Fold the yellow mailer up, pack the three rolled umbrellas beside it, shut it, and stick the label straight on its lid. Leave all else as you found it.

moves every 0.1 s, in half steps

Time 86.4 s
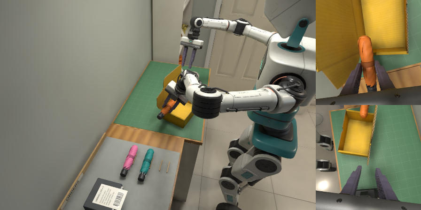C541 R545655528485595473416502555040e628603561 L515680458467592522577539450037e538594369

L560506611
L563506605
L560506589e501504600
L548504570
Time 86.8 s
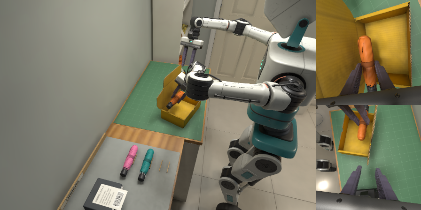C541 R545655528485595473416502555040e628603561 L528681480466592522576540450037e536596393

L531502545
L512500519
L502500504
hold
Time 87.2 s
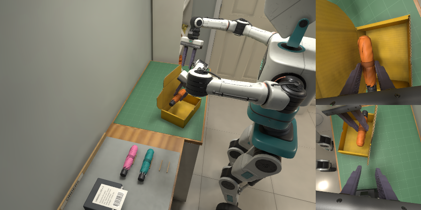C541 R545655528485595473416502555040e628603561 L531682484467592522577540450037e537597399

hold
L495522503
L489546505
L487556506
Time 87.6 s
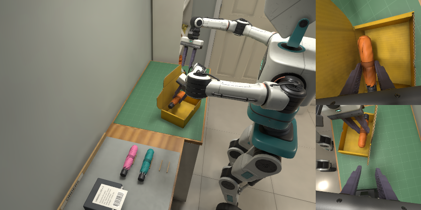C541 R545655528485595473416502555040e628603561 L529688485467592522577540450037e537600400

L489556505
L495552503
L496548502
L497542499e504522512
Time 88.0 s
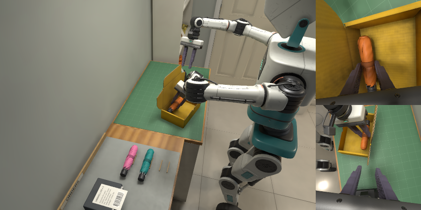C541 R545655528485595473416502555040e628603561 L528700485467592522577540450037e537607402

L500534500e504516512
L502520499e502512504
L502506499e500500500
Le500500500
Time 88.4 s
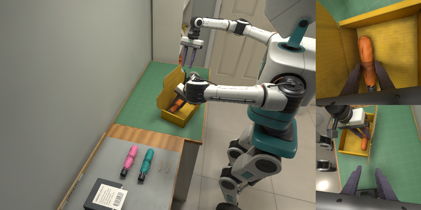C541 R545655528485595473416502555040e628603561 L528704485466591523576541450037e538609404

L500500500500500500500
hold
L500500500500500500510
L500500500500500500508
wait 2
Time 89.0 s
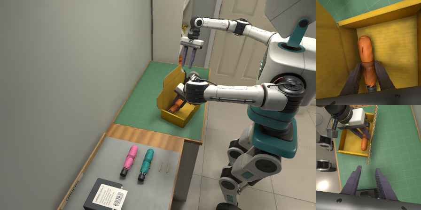C541 R545655528485595473416502555040e628603561 L528704485466591522576541450040e538610404

hold
hold
L502494499
L513464491
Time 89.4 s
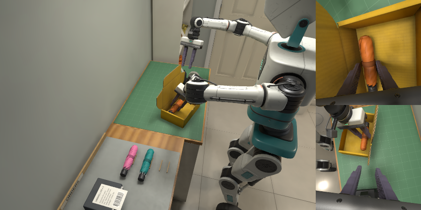C541 R545655528485595473416502555040e628603561 L528702485466591522576540450045e538609403

L523430479
L520412459496500497500
L504412440495500494500e493438436
L472440416492500488500e497448412
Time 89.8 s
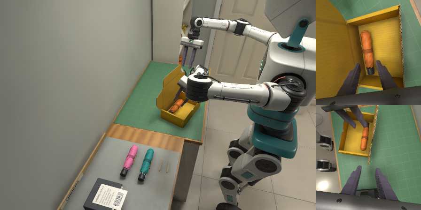C541 R545655528485595473416502555040e628603561 L531684474469593521577537449045e536598393

L441468395489500483500
L430482385488498481500
L431484384489496483500
L439484383491492487500e520490414
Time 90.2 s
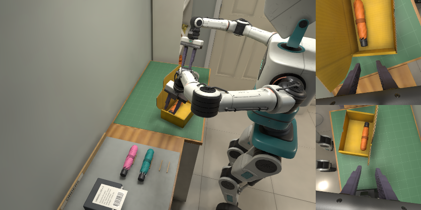C541 R545655528485595473416502555040e628603561 L516679449481597513582523448045e538595371

L444484378494488492500
L449486376495484494500
L455488373496482496500
L455486373496482497500e541502421
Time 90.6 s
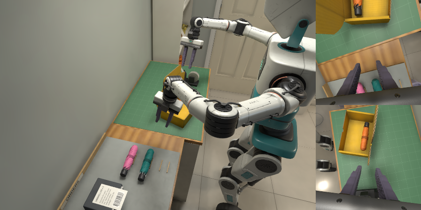C541 R545655528485595473416502555040e628603561 L505676421484598508589518458045e545595351

L456486375496480497500e540504433
L457488378496480497500e539508443
L460490388498482496500e535506454
L469490410498486496500e525502470
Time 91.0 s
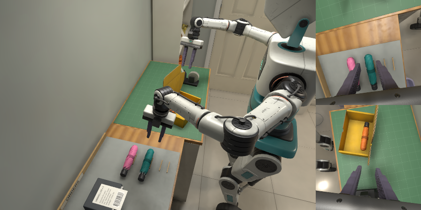C541 R545655528485595473416502555040e628603561 L495673395486599505595515471045e554596337

L477494436497490499500
L488496466
hold
hold
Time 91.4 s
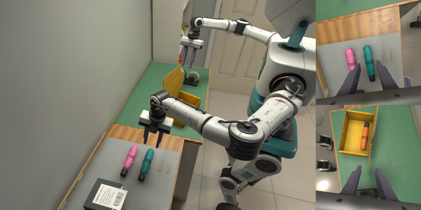C541 R545655528485595473416502555040e628603561 L493673389486599504595514474045e556596334

hold
hold
L491528487499500498513
L484554472499498498500
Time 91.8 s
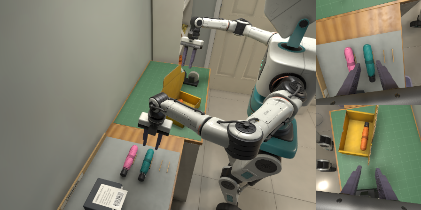C541 R545655528485595473416502555040e628603561 L492677387487599503596513474045e556597335

L483566466
L484568468
L484572477
L485574487
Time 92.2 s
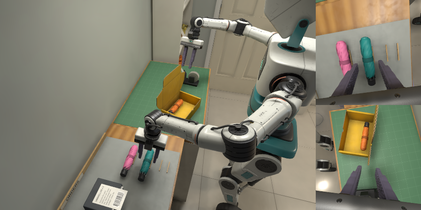C541 R545655528485595473416502555040e628603561 L488693381487599503596513474058e555601336

L488566495500498500500
L493552499e487508515
L496528502
hold
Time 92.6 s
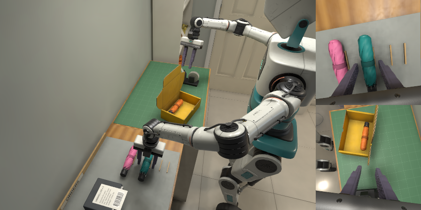C541 R545655528485595473416502555040e628603561 L487702381488599503596513475058e552603340

L500500500
hold
L502500499501500502493
hold
L500500500
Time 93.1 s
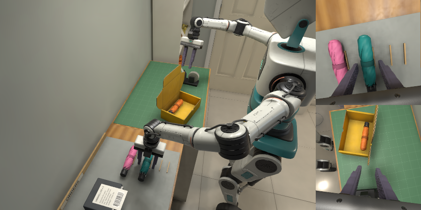C541 R545655528485595473416502555040e628603561 L487702381487599504596514475058e552603339

hold
L500500500499500498493
hold
L500500500500500500493
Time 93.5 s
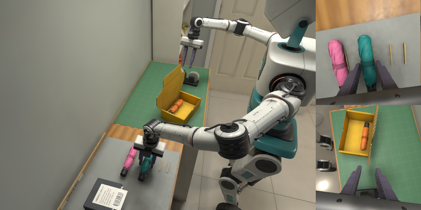C541 R545655528485595473416502555040e628603561 L487702381487599503596513475044e552603340

hold
L500500500500500500493
hold
L500494500
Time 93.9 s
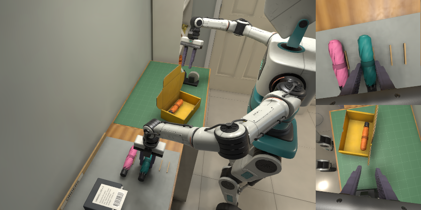C541 R545655528485595473416502555040e628603561 L487702381487599503596513475037e552603340

L506464499
L513428503
L523402515501502502500
L532398533501506502500
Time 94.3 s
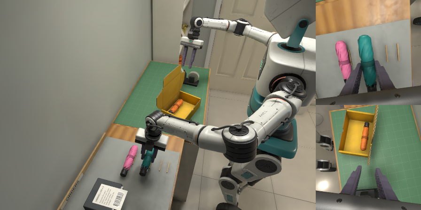C541 R545655528485595473416502555040e628603561 L490688382486599504596514475037e556600335

L542430566501510502500e504476498
L549466599502514504500
L550490614502516504500
L552500617502516504500
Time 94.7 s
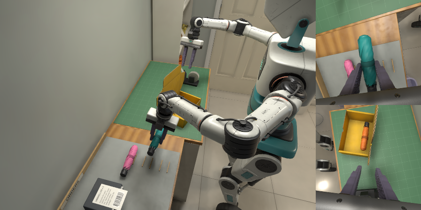C541 R545655528485595473416502555040e628603561 L500678401484599506592517466037e554597337

L552502617504518504500
L551502616505518506500e463490556
L551502616505518506500e461490566
L551502616503516505500e460490578
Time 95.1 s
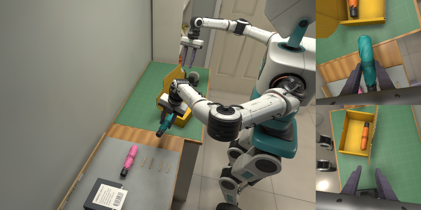C541 R545655528485595473416502555040e628603561 L512679427480597511586522454037e545595350

L554502614502514504500e462492586
L556502613504512503500e468494592
L561504610504508503500
L563506605
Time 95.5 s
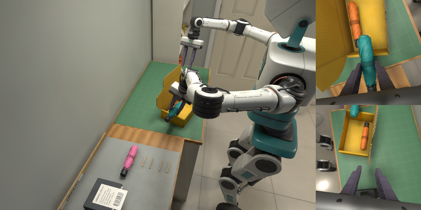C541 R545655528485595473416502555040e628603561 L524680452478597513581525447037e538594371

L565506599
L562508594e494506601
L553506579e502502589
L538504559e504502563
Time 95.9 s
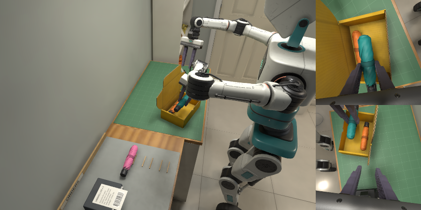C541 R545655528485595473416502555040e628603561 L538682473478597513581525447037e536595394

L520500530
hold
hold
hold
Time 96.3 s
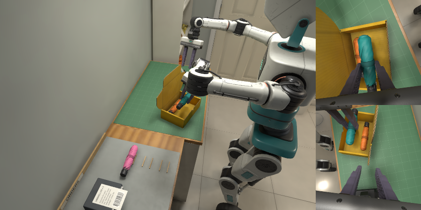C541 R545655528485595473416502555040e628603561 L541682477479597514581526447037e537595398

L498528501
L498556501
L500566500
L498562501
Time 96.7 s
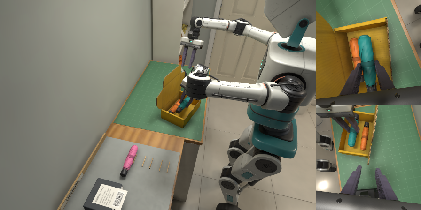C541 R545655528485595473416502555040e628603561 L540692477479597514581525447037e537601399

L500558500
L498550501
L491536504e503516510
L483520511e502506508
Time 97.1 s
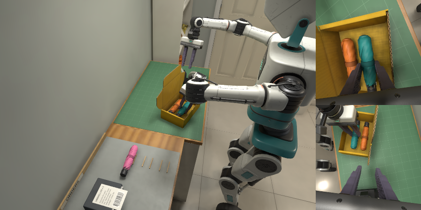C541 R545655528485595473416502555040e628603561 L539703478479597514581526447037e537607402

L488508508
hold
hold
hold
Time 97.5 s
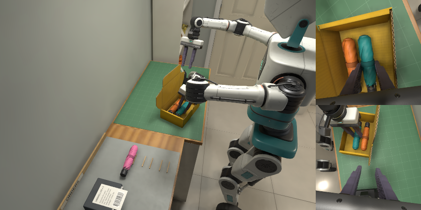C541 R545655528485595473416502555040e628603561 L538704479478597514581526447037e537608402

L498502501500500500525
hold
hold
hold
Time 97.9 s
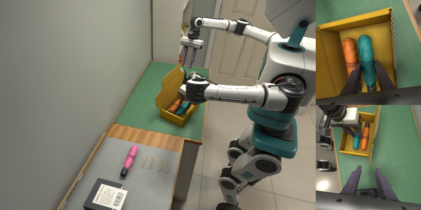C541 R545655528485595473416502555040e628603561 L538704479478597514581526447043e537608402

hold
hold
hold
L500498500
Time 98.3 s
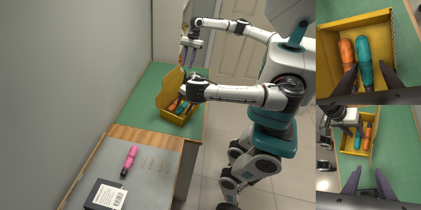C541 R545655528485595473416502555040e628603561 L538704479478597514581526447062e537608402

L496490502
L493478504
L487476509
L480484514
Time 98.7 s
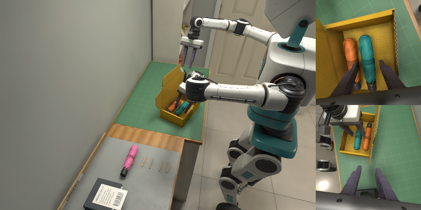C541 R545655528485595473416502555040e628603561 L537701479478597514581526447062e537606402

L475490517
L475490517
L485472510
L504442498
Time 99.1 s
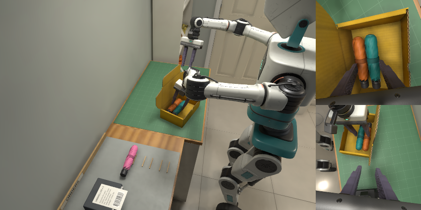C541 R545655528485595473416502555040e628603561 L531697483479597514581526447062e538605404

L503426474499500498500e494452465
L488430444e493448441
L463448420498500496500
L445472402497500495500
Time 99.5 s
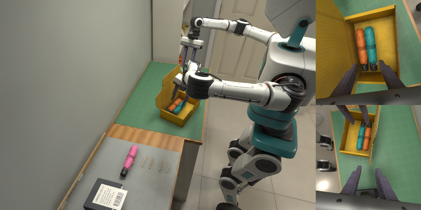C541 R546655528485595473416502555040e628603561 L528682472480597513581524447062e536595391

L434486394497500495500
L431492393496498496500
L430490394496494497500e515492419
L429490397496490497500
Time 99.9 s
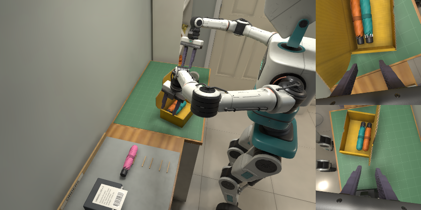C541 R545655528485595473416502555040e628603561 L513679448483598511583521448062e538594369

L429490397498486496500
L428490395498484496500
L428490395496484497500
L428490395496484497500e517498462
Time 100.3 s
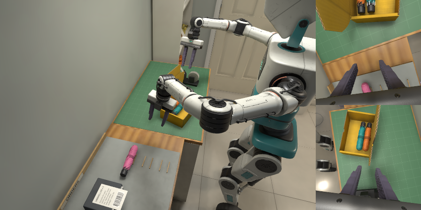C541 R545655528485595473416502555040e628603561 L497677425485598508589517457062e543596355

L429490397498484496500e517496467
L426490396497484499500e513500476
L430490399497484499500
L435490405497484499500
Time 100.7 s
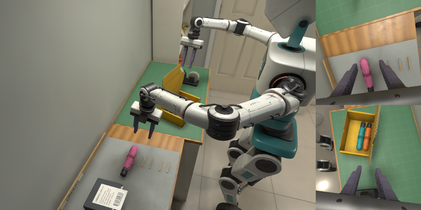C541 R545655528485595473416502555040e628603561 L481675402486599505594515468062e546596349

L444492418497486499500
L455494437497490499500
L472496462499494498500
L488498486
